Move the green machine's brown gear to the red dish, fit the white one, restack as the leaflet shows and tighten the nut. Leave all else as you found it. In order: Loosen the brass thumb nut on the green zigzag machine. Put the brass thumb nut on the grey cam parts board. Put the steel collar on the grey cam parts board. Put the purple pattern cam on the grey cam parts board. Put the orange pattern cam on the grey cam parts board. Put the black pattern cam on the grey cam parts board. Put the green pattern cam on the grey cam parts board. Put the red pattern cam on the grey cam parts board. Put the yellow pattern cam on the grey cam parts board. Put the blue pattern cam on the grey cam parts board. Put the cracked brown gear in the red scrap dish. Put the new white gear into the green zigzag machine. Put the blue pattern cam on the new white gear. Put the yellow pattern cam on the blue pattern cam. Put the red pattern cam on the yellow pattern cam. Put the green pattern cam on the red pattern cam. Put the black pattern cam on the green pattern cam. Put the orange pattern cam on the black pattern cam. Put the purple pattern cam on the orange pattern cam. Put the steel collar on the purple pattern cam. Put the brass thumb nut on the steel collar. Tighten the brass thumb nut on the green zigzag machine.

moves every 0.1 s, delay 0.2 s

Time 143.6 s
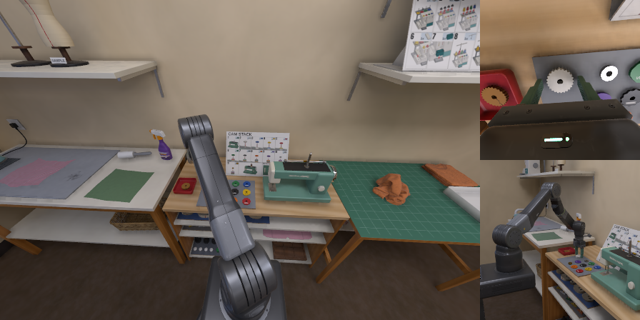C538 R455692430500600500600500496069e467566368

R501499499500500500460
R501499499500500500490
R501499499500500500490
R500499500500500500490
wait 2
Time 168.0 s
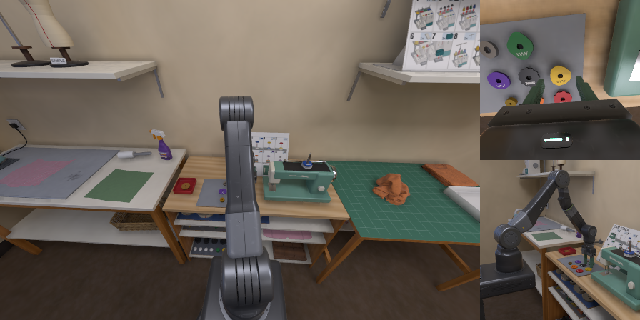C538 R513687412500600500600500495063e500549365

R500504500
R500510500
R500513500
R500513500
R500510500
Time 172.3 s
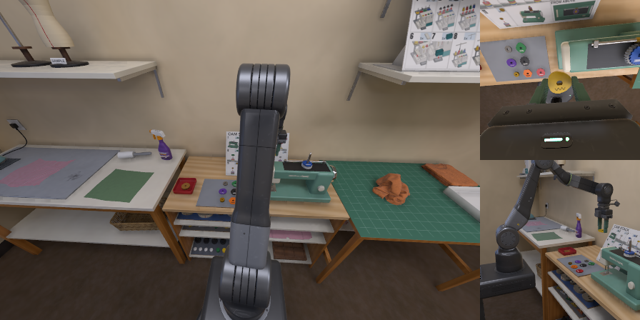C538 R545622414500600500600500495046e516526335

R553490502
R553492502
R553493503
R550495503
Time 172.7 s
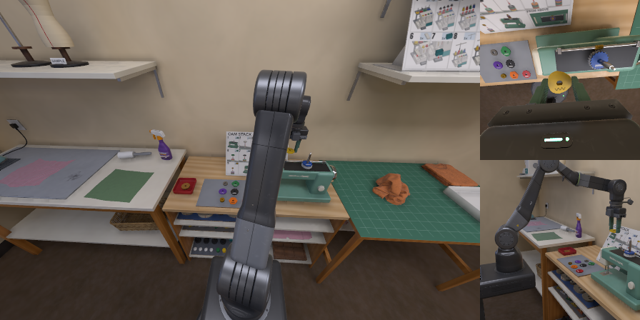C538 R568618416500600500600500495046e526530339

R540498501
R528500500
R515504500
R507508500
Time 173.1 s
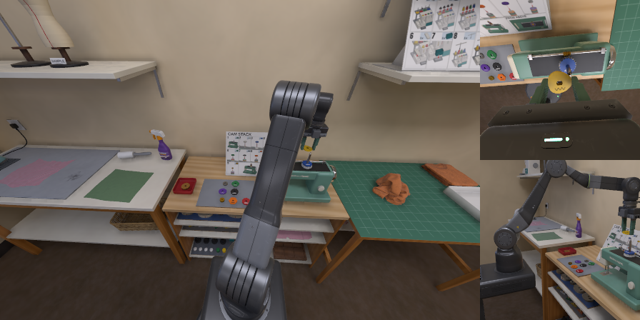C538 R589616417500600500600500495046e536536344

R502507500
hold
hold
hold
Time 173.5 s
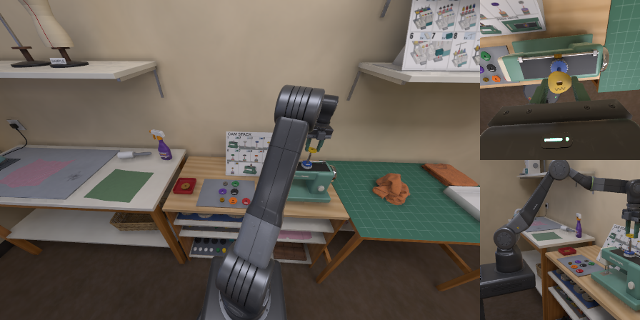C538 R594619417500600500600500495046e539539346

hold
R498499499
R497498499
hold
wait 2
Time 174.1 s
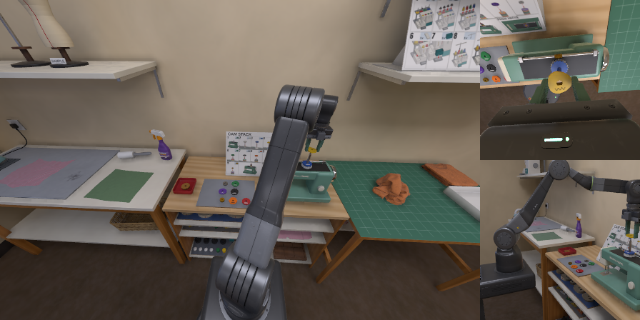C538 R594619417500600500600500495046e539538346

R499507499
R499514498
R499515499500499500500
R499512499
R499514499500500500500
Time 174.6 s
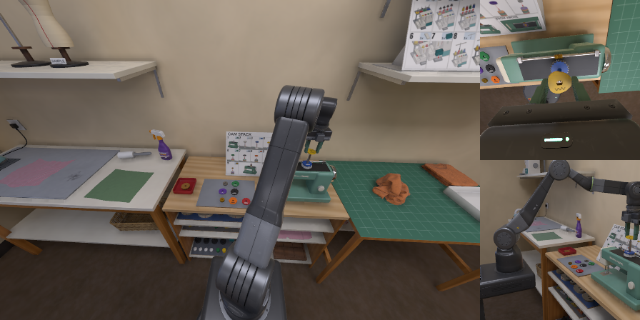C538 R594623417500600500600500495046e539539347

R499519499
R499526499
R499535499
R499531499
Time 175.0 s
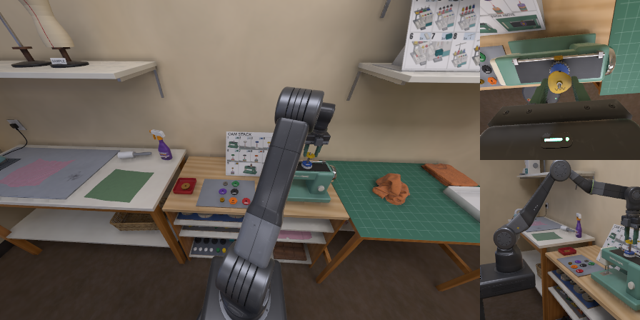C538 R594627418500600501600500496046e540540348

R499520499
R499511499
hold
hold
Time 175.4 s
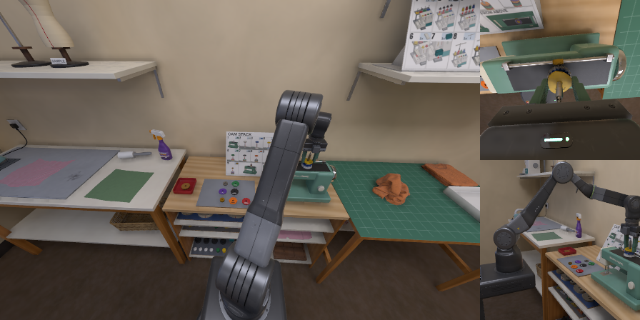C538 R594638418500600500600500496046e541543350

hold
R499502499500500500517
hold
hold
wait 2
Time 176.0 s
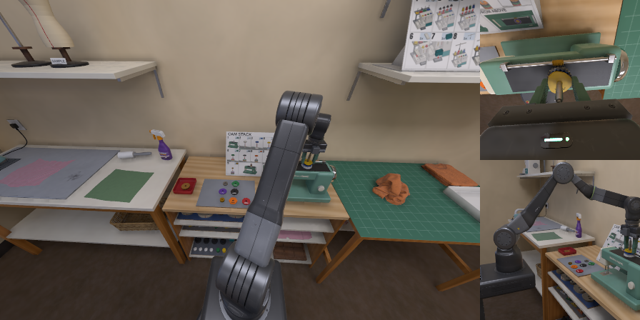C538 R594639418500600500600500496050e541543351

hold
R499493499
R499485499
R499473499
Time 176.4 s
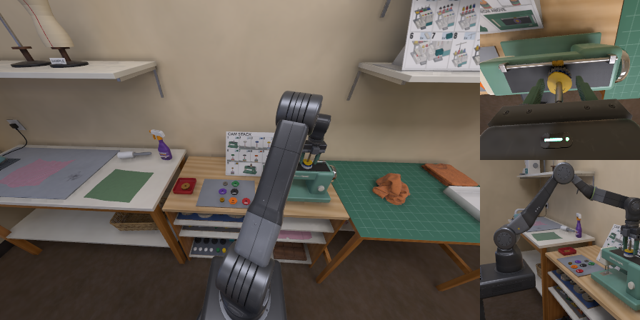C538 R594639417500600500600500496063e541543350

R499462499
R499459499
R499465499
R495476498
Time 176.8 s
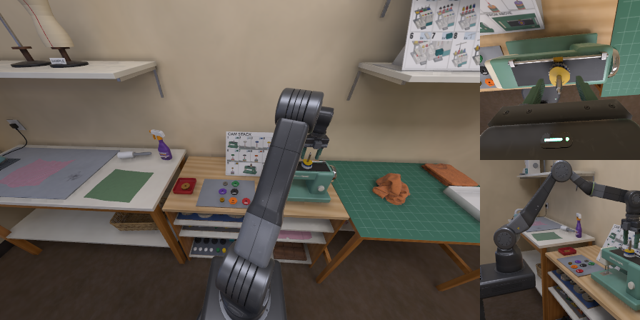C538 R594627417500600500600500496063e539539347

R490485497
R480491495
R470497491
R460500488
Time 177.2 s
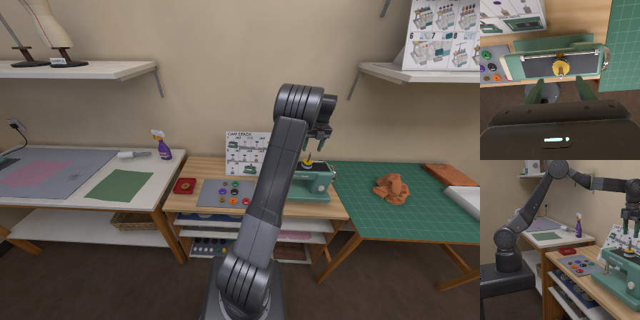C538 R591617417500600500600500496063e536536344

R452503487
R448504486
R448505485
R448506485
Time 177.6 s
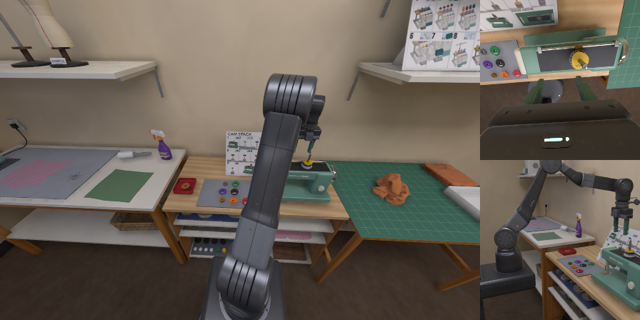C538 R576618413500600500600500496063e529530338

R448507486
R448507486
R448507485
R448508485
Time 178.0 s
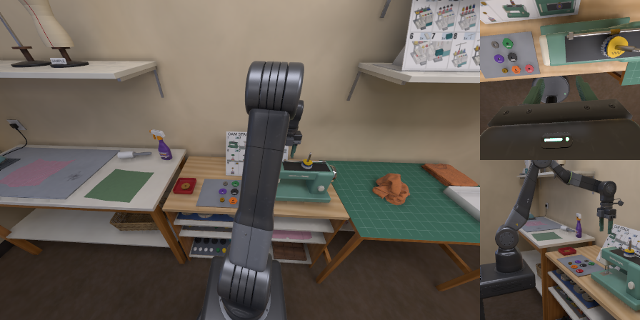C538 R551621406500600500600500496063e516523328

R449510485
R452516486
R456524487
R462533489
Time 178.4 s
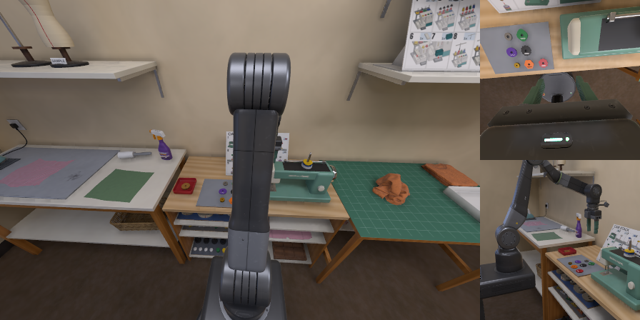C538 R529626400501600500600499496063e508520322

R469541491
R478547494
R487550496
R494552498
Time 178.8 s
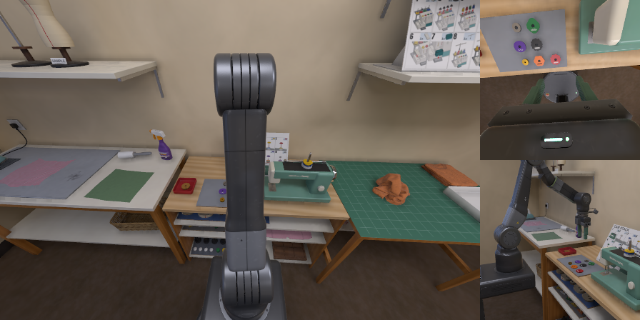C538 R515639396501600500600499496063e504521326

R498552499
R500552499
R500553498
R500548499
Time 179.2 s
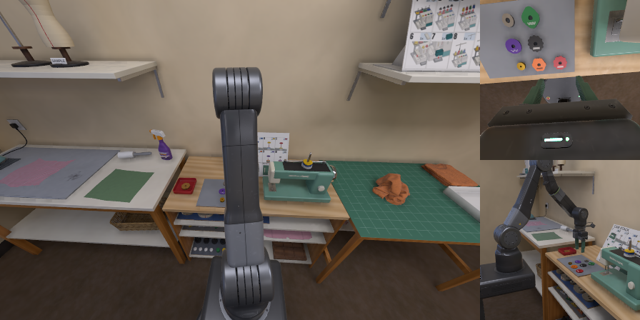C538 R512661395500600500600500496063e501529340

R500540499
R501528499
R501517498
R500508499
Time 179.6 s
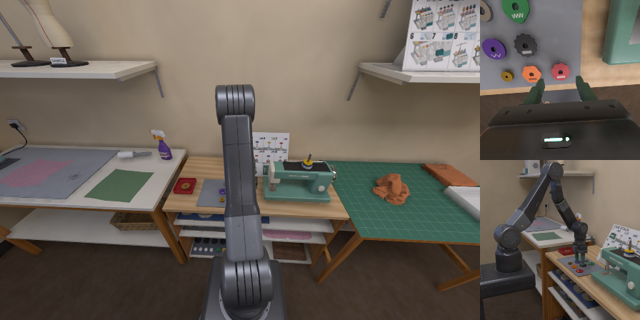C538 R512682395500600500600500496063e500541356

R500502499
hold
hold
hold
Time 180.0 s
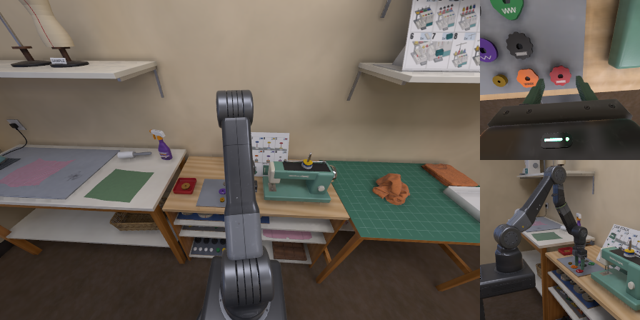C538 R512687395500600500600500496063e499544359

hold
R501500499
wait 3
R501504500
R501509500500501500500
R500513500
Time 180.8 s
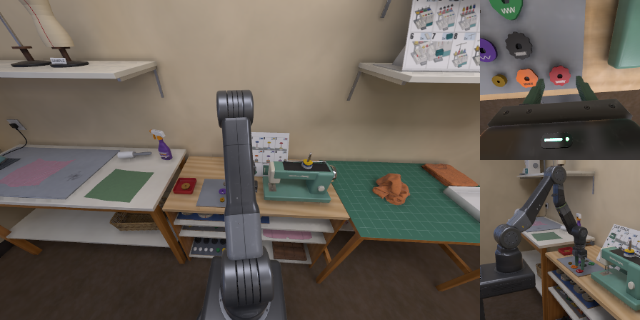C538 R512687395500600500600500496063e499544359

R500513500
R500510500
R500505499
R500502499
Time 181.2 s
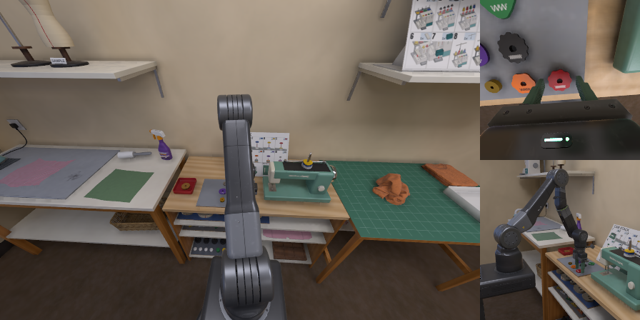C538 R512693395500600500600500495063e499549364

hold
hold
R500499499500500500460
R500499499500500500460
R500499499500500500460
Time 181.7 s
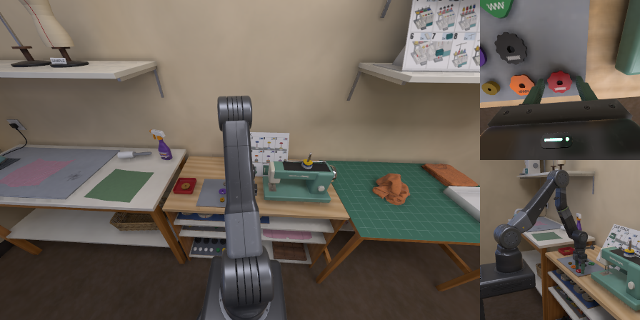C538 R512694395500600500600500495063e499549364

R500500499500500500460
R500500499500500500490
R500499499500500500490
R500499500500500500490
